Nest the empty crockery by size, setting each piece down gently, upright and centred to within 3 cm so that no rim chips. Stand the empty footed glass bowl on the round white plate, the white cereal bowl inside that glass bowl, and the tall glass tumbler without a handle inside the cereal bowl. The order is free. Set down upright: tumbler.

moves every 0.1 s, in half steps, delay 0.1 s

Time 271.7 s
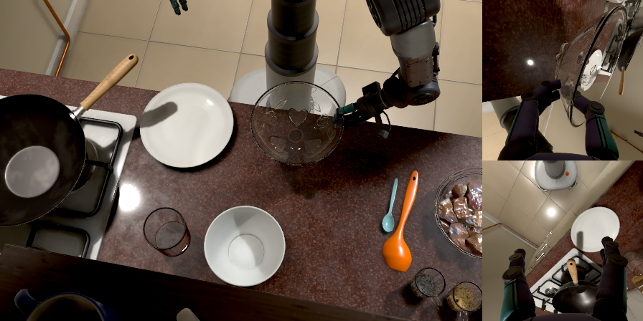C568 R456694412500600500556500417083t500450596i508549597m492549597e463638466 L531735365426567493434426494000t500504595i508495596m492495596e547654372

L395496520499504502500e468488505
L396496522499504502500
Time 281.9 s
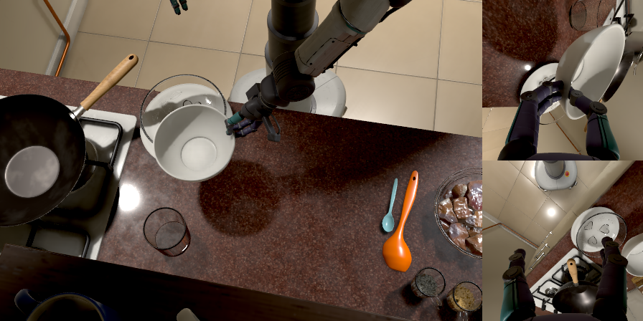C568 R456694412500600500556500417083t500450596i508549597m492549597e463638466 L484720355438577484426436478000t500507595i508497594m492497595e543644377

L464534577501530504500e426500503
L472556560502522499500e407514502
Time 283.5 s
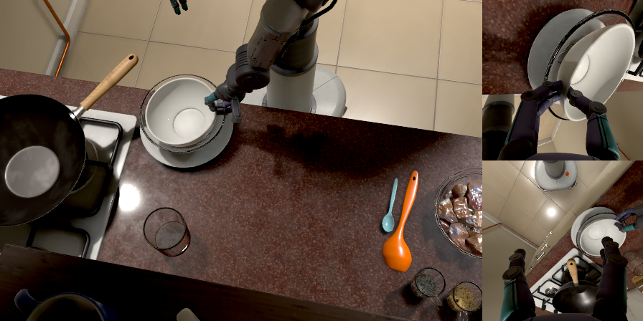C568 R456694412500600500556500417083t500450596i508549597m492549597e463638466 L475737374455589500411455496000t500506595i508497594m492497595e516648379

hold
Lt500501500i500499500
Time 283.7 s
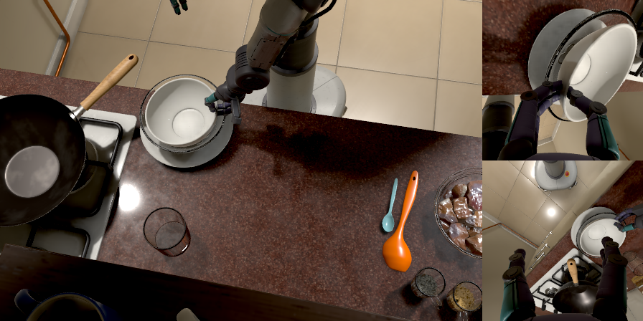C568 R456694412500600500556500417083t500450596i508549597m492549597e463638466 L475738374455589500411455496000t500507595i508496594m492496596e516649379

Li500499500m500499500
L498498501t500503500i500498500m500498500
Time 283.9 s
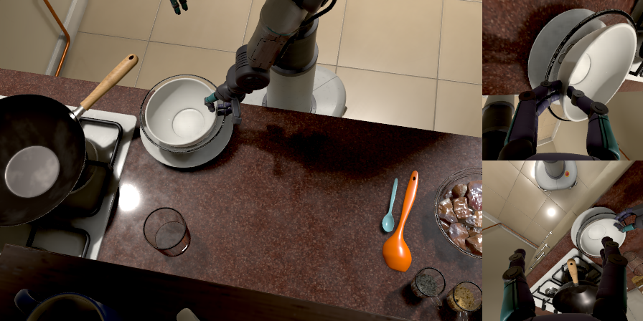C568 R456694412500600500556500417083t500450596i508549597m492549597e463638466 L475738374455589500411455496002t500508596i508495595m492494596e516649379

Li500497500m500497500
L498496501m500497499
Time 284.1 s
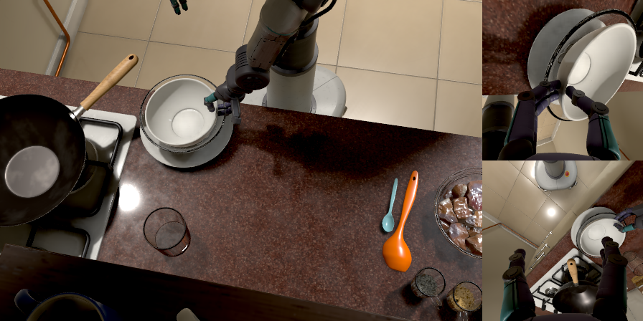C568 R456694412500600500556500417083t500450596i508549597m492549597e463638466 L475738374455589500411455496005t500509596i508493595m492493596e516649379

L498494501i500498499
L500484500
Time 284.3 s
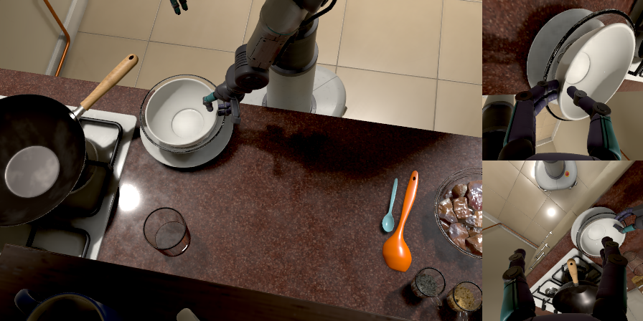C568 R456694412500600500556500417083t500450596i508549597m492549597e463638466 L475737374454589500411455496009t500511596i508491595m492491596e516648379

L504478501i500501499m500501499
L504484501
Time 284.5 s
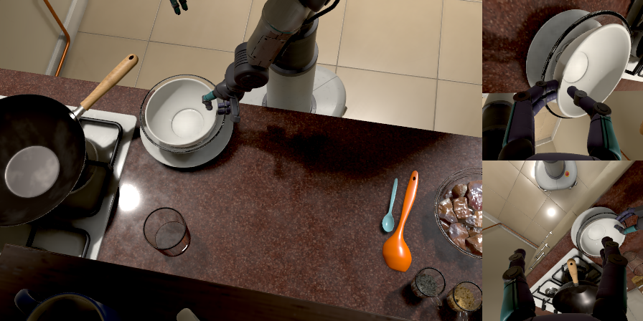C568 R456694412500600500556500417083t500450596i508549597m492549597e463638466 L475735374454589500411454496010t500511596i508490595m492490596e518648379

Li500502500
Lt500501500i500500501m500499501
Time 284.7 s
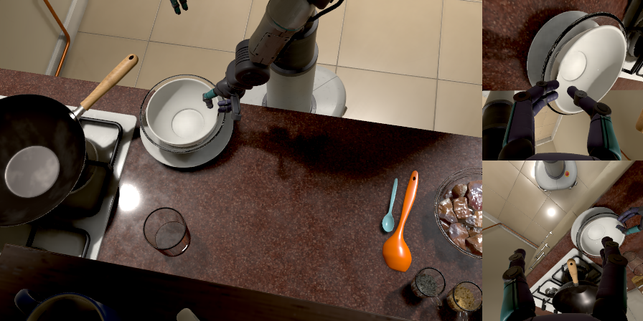C568 R456694412500600500556500417083t500450596i508549597m492549597e463638466 L475734374454589500411454496009t500511596i508491594m492491595e519646379

Li500498502m500498501
L500496500t500503501i500496502m500496502
L503476495t500505500i500494501m500494501
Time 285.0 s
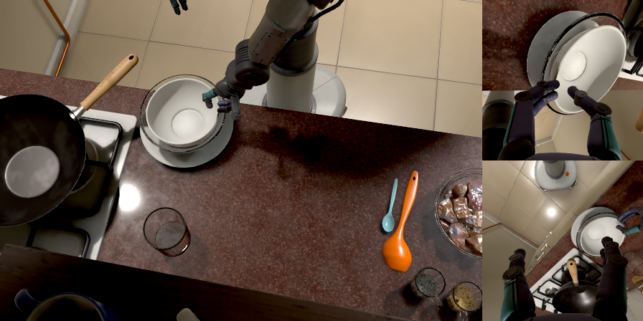C568 R456694412500600500556500417083t500450596i508549597m492549597e463638466 L475734374454589500411455496010t500512596i508491595m492490596e520646379

L504456486496500499500i500494501
L499460459487498498500
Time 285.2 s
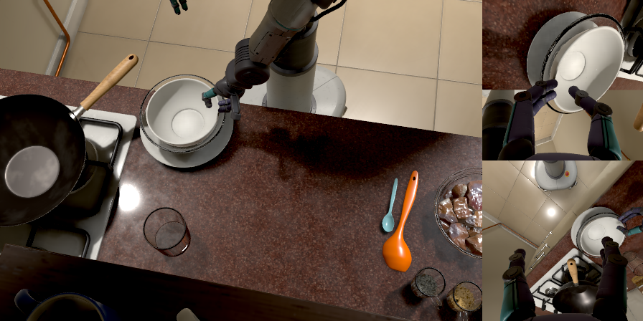C568 R456694412500600500556500417083t500450596i508549597m492549597e463638466 L475732373455589500411455495015t500513596i508488596m492487597e522646379

L488476431478496496500t500502500
L483490418472494496500
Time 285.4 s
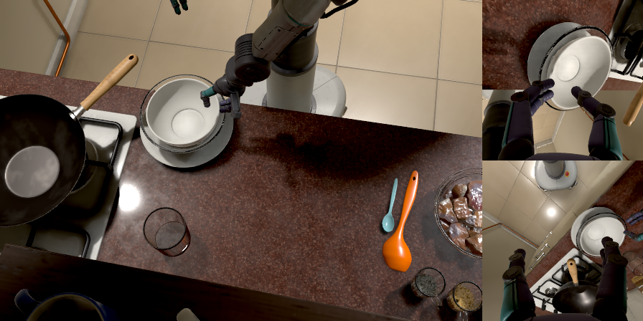C568 R456694412500600500556500417083t500450596i508549597m492549597e463638466 L475727369455589496411455497020t500516596i508485597m492485597e526644379

L481498420467494495500
L483500426465494493500
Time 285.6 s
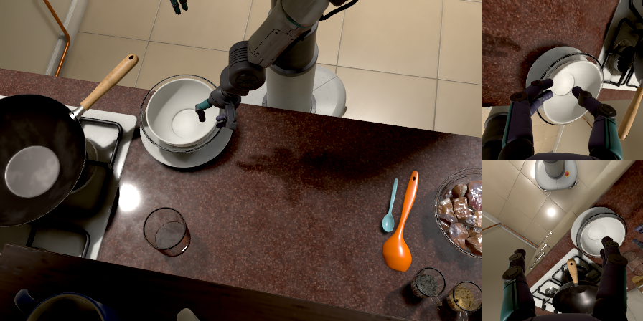C568 R456694412500600500556500417083t500450596i508549597m492549597e463638466 L473726360457589486410456500021t500517596i508484597m492484597e524644379

L482500430465494493500
L483500432467494495500
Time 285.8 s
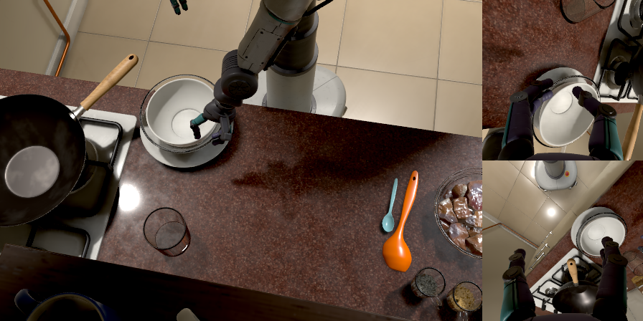C568 R456694412500600500556500417083t500450596i508549597m492549597e463638466 L472726352460588473409459503022t500517596i508484597m492484597e516644382

L484500432467494495500
L483500428467494495500
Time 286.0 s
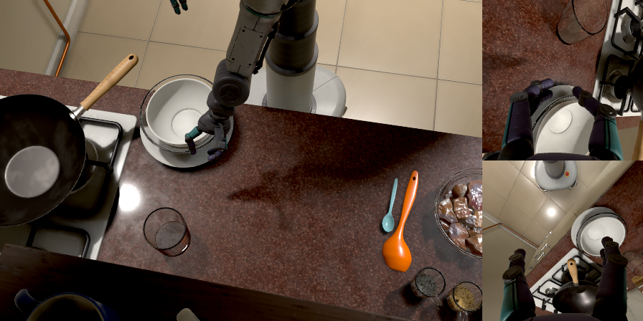C568 R456694412500600500556500417083t500450596i508549597m492549597e463638466 L470726344462584462408462506022t500517596i508484597m492484597e508646386

L481502426467496495500
L482502424470496496500
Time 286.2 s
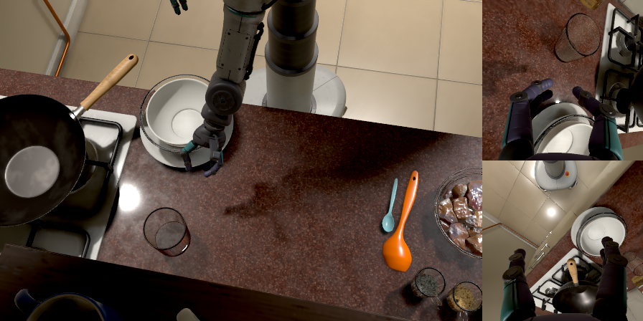C568 R456694412500600500556500417083t500450596i508549597m492549597e463638466 L468726336465580451407464509022t500517596i508484597m492484597e501650389

L483500426472496496500
L486500437479496498500
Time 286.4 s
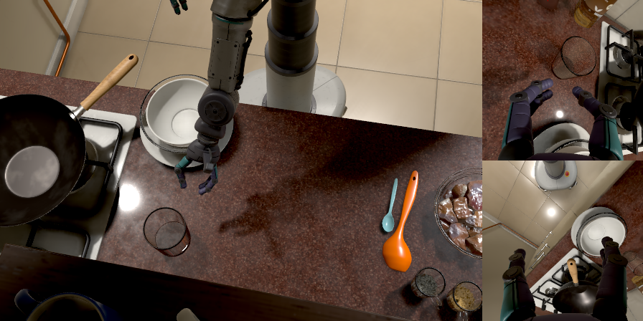C568 R456694412500600500556500417083t500450596i508549597m492549597e463638466 L466727327467574442406467512022t500517596i508484597m492484597e496657390

L489500453487498499500
L497500474494498500500
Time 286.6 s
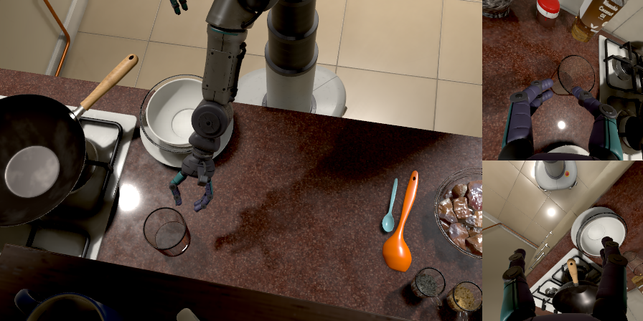C568 R456694412500600500556500417083t500450596i508549597m492549597e463638466 L464727320468569435406469513022t500517596i508484597m492484597e495662388

L500500492
hold
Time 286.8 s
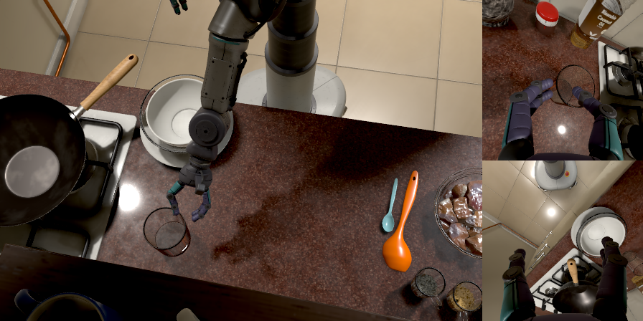C568 R456694412500600500556500417083t500450596i508549597m492549597e463638466 L464727317469568433406470513022t500517596i508484597m492484597e496664386

hold
L499520496
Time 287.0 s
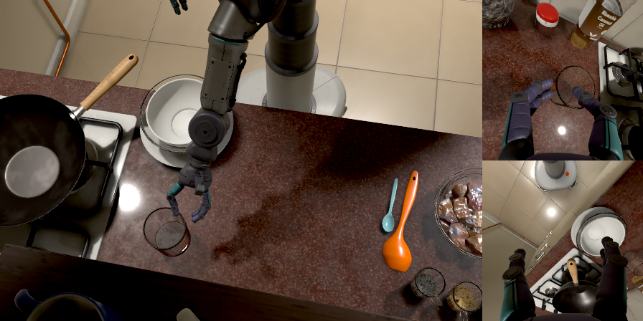C568 R456694412500600500556500417083t500450596i508549597m492549597e463638466 L463727317469567433406470513022t500517596i508484597m492484597e496664386

L497542488
L494550485
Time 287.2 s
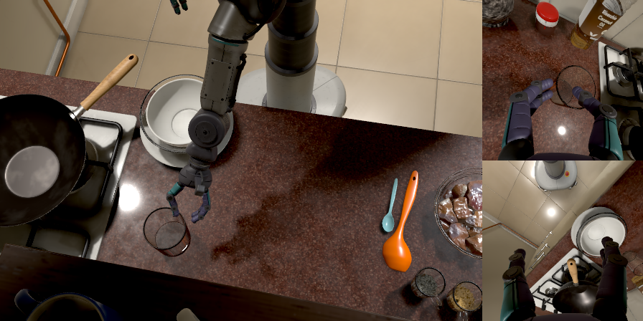C568 R456694412500600500556500417083t500450596i508549597m492549597e463638466 L463728317469567433406470513022t500517596i508484597m492484597e496666386

L493548483
L494540485
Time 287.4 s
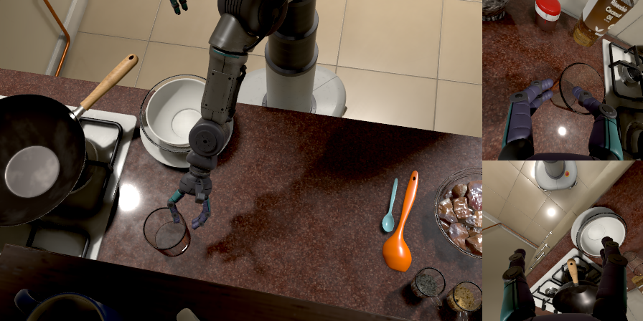C568 R456694412500600500556500417083t500450596i508549597m492549597e463638466 L462734315469567433406470513022t500517596i508484597m492484597e496672383

L496528487
L498512492
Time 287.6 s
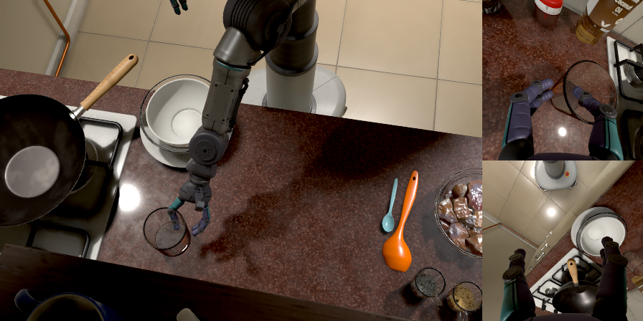C568 R456694412500600500556500417083t500450596i508549597m492549597e463638466 L462739313469567433406469513022t500517596i508484597m492484597e498677381

hold
L500500500
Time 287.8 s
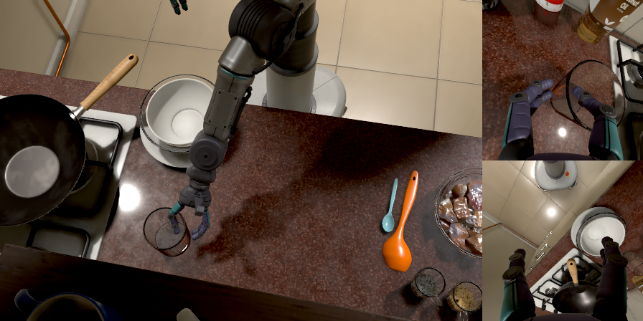C568 R456694412500600500556500417083t500450596i508549597m492549597e463638466 L461740312469567433406470513022t500517596i508484597m492484597e499680379

hold
hold
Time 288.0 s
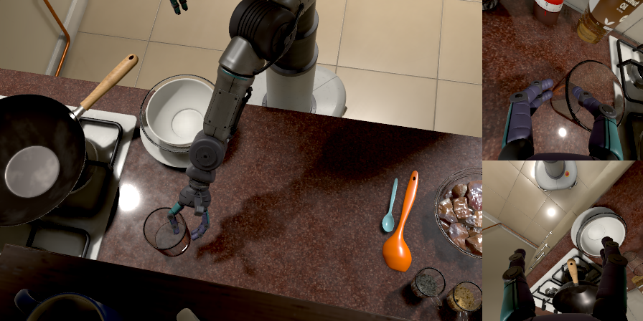C568 R456694412500600500556500417083t500450596i508549597m492549597e463638466 L461740312469567433406470513022t500517596i508484597m492484597e500680379

Lt500499500i500502500m500502500
Lt500496500i500505500m500505500
Li500505500
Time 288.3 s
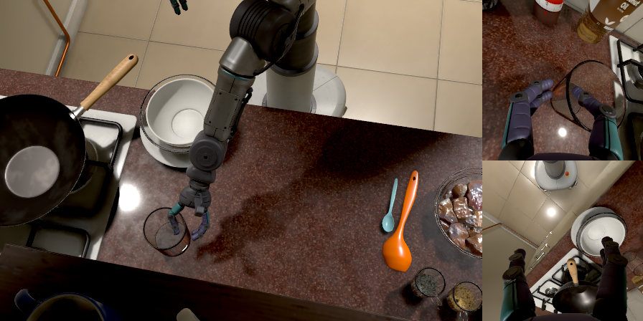C568 R456694412500600500556500417083t500450596i508549597m492549597e463638466 L461740312469567433406470513022t500517596i508484597m492484597e500680379

Lt500496500i500505500m500505500
Lt500496500i500505500m500505500
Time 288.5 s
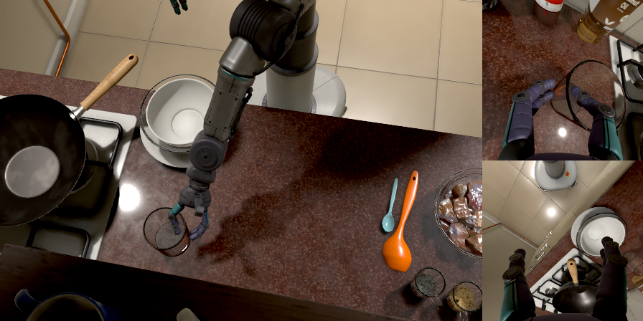C568 R456694412500600500556500417083t500450596i508549597m492549597e463638466 L461740312469567433406470513016t500514596i508487597m492487597e500680379

Lt500496500i500505500m500505500
Lt500496500i500505500m500505500
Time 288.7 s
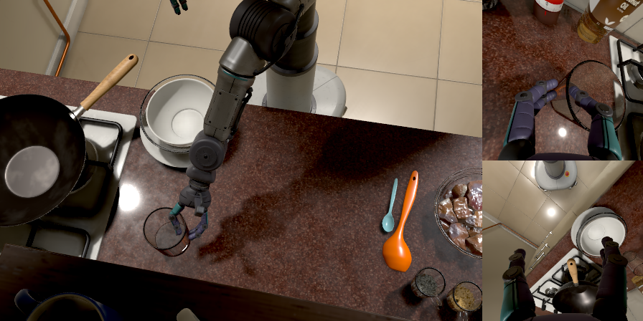C568 R456694412500600500556500417083t500450596i508549597m492549597e463638466 L461740312469567433406470513011t500512596i508490597m492490597e500680379

Lt500496500i500506500m500505500
Lt500496500i500506500m500505500
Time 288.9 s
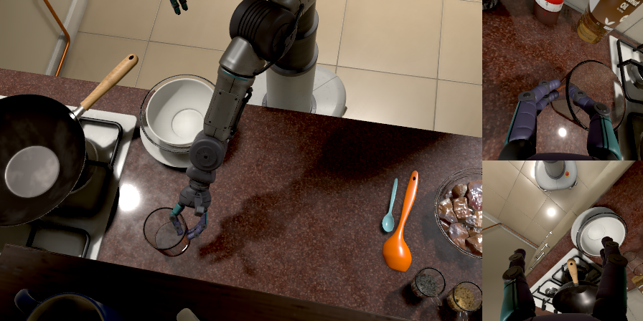C568 R456694412500600500556500417083t500450596i508549597m492549597e463638466 L461740312469567433406470513006t500510596i508492597m492492597e500680379

Lt500496500m500500499
L500498500t500495500
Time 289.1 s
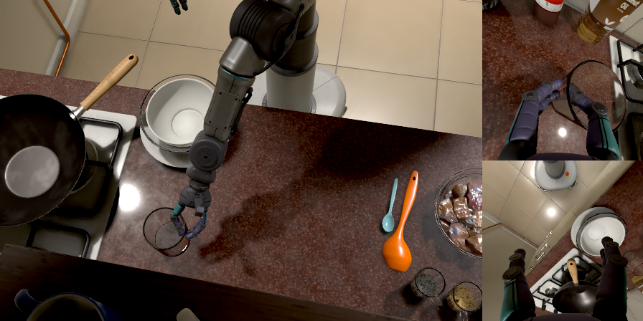C568 R456694412500600500556500417083t500450596i508549597m492549597e463638466 L461740312469567433406470513002t500508596i508496597m492494597e500680379

L500492500t500487493i500511494m500513494
L500484500t500475480i500521484m500523486
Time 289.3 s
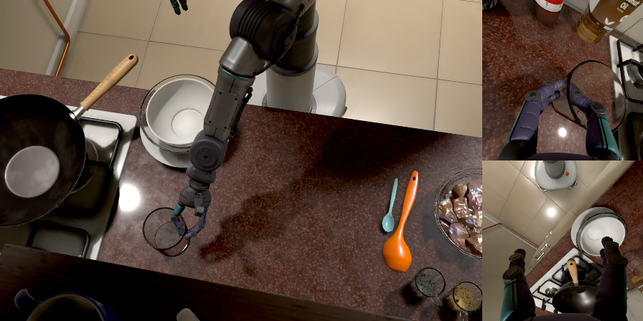C568 R456694412500600500556500417083t500450596i508549597m492549597e463638466 L461740312469567433406470513001t500507596i508497598m492493597e500680379

L501474502t500470468i500529475m500530478
L501462502i500526478
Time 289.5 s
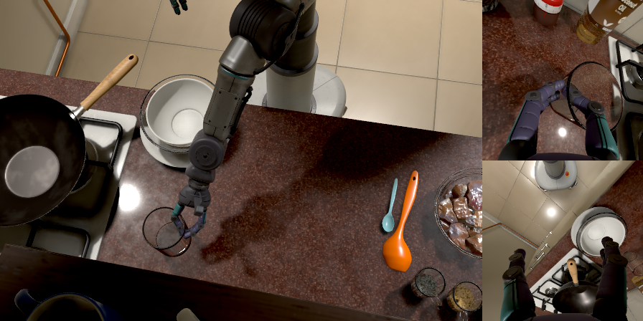C568 R456694412500600500556500417083t500450596i508549597m492549597e463638466 L461739312469568433406470513000t500505596i508498596m492494596e500678379

L501450502t500471470
L500442500
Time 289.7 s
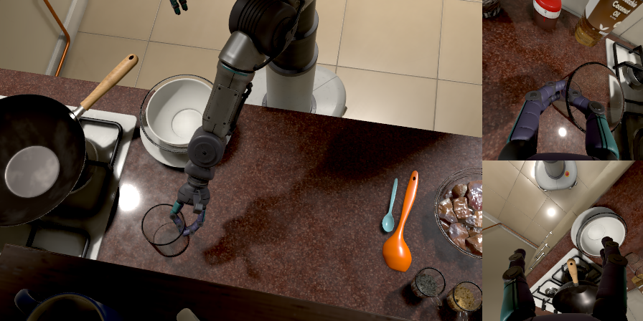C568 R456694412500600500556500417083t500450596i508549597m492549597e463638466 L461735312469567433406470513000t500504595i508499596m492495596e500675379

L500444500t500472471i500526479
L501452502
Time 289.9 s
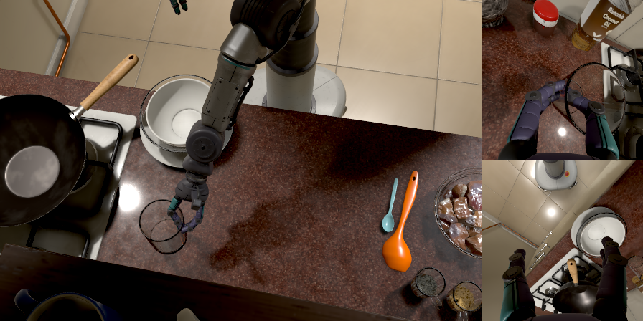C568 R456694412500600500556500417083t500450596i508549597m492549597e463638466 L461729312469567433406470513000t500504595i508499596m492495596e501670379

L501470502
hold
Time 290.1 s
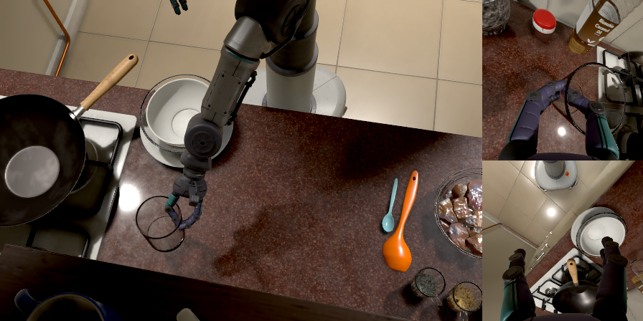C568 R456694412500600500556500417083t500450596i508549597m492549597e463638466 L461724312469567433406470513000t500504595i508499596m492495596e503666379

hold
Li500525480m500530477
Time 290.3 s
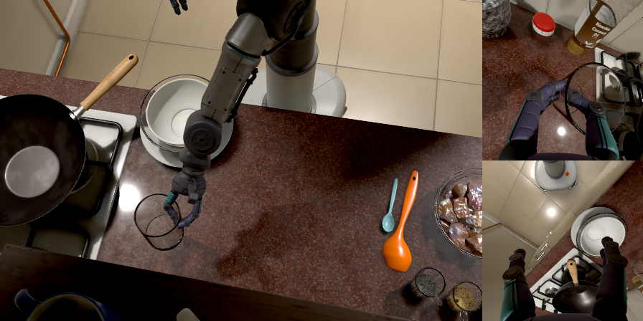C568 R456694412500600500556500417083t500450596i508549597m492549597e463638466 L461723312469567433406470513000t500504595i508499596m492495596e503665379

L501494502
L500476506500502500500
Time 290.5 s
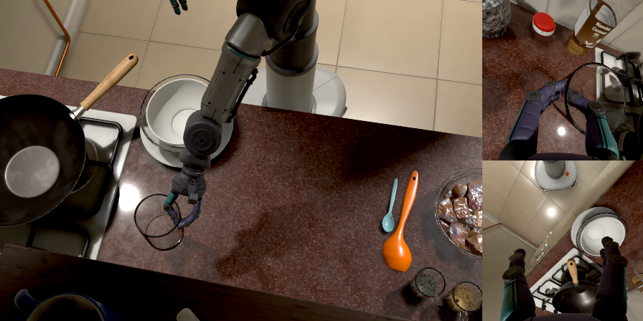C568 R456694412500600500556500417083t500450596i508549597m492549597e463638466 L461723312469568433406470513000t500504595i508499596m492495596e503665379

L501460516500508500500
L501456541502518499500
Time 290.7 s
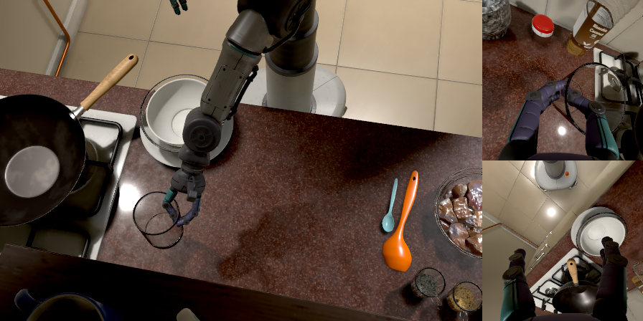C568 R456694412500600500556500417083t500450596i508549597m492549597e463638466 L461720313468568433406470514000t500504595i508499596m492495596e504663379

L502464566504526499500
L502476579504530499500e489440549
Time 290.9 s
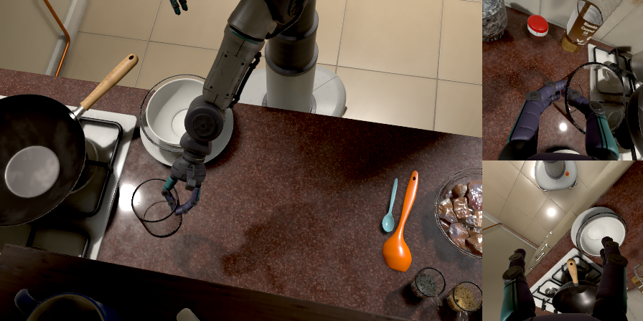C568 R456694412500600500556500417083t500450596i508549597m492549597e463638466 L461716318464568437407470522000t500504595i508499596m492495596e505657381

L504488578504534499500e489454547
L504496572504534499500e496464537
